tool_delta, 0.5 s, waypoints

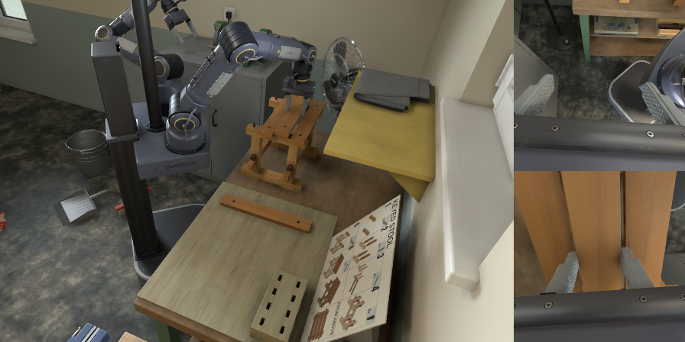R 186 652 1205, 0 100 0, -93 0 38, 52. L -291 553 1674, 55 79 -26, -43 0 -90, 110. Base. Camera 928, 3 62 78, 100 -5 0

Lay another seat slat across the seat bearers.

R500501513500500500490 L500500500
